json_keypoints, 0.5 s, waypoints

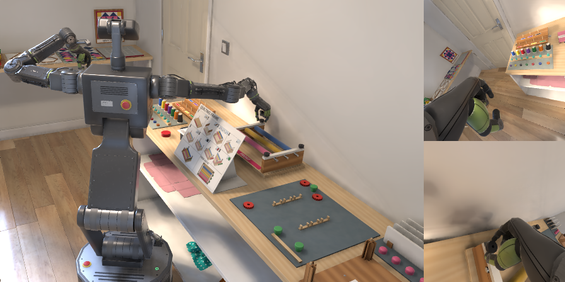R 428 -709 929, 0 0 -100, -25 -97 0, 18, tips 17 24 125, 15 67 126, 7 45 69, -10 42 62, -22 41 56. L 400 267 1168, 0 -1 -100, -96 27 0, 16, tips 17 -26 107, 17 -69 108, 6 -44 74, -10 -40 66, -22 -39 60. Base. Camera -1781 -431 1857, 90 0 -44, 3 -100 6
{"right": {"points": [428.0, -709.3, 1048.9, 432.4, -690.8, 928.9, 423.0, -727.2, 928.9], "thumb": [17.1, 23.8, 124.6], "index": [15.5, 67.3, 125.5], "middle": [6.5, 45.3, 69.1], "ring": [-9.9, 42.3, 62.0], "little": [-22.0, 41.2, 56.3]}, "left": {"points": [400.0, 267.8, 1288.0, 382.6, 271.7, 1168.0, 416.9, 262.1, 1168.0], "thumb": [16.8, -25.8, 106.6], "index": [16.9, -68.9, 108.1], "middle": [6.4, -43.8, 73.8], "ring": [-9.9, -40.4, 66.0], "little": [-21.6, -39.1, 59.9]}, "base": [0.0, 0.0, 0.000]}

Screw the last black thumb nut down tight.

{"right": {"points": [428.3, -709.2, 1048.9, 430.7, -697.8, 928.9, 425.0, -720.1, 928.8], "thumb": [1.3, 34.7, 123.8], "index": [29.6, 56.9, 124.7], "middle": [6.5, 45.2, 68.3], "ring": [-9.9, 42.2, 62.1], "little": [-21.8, 41.3, 56.4]}, "left": {"points": [399.9, 267.6, 1288.0, 382.6, 271.6, 1168.0, 416.9, 262.0, 1168.1], "thumb": [16.7, -25.8, 106.6], "index": [17.0, -68.6, 108.2], "middle": [6.5, -43.9, 73.9], "ring": [-10.0, -39.7, 65.7], "little": [-20.6, -39.1, 59.4]}, "base": [0.1, 0.0, 0.000]}
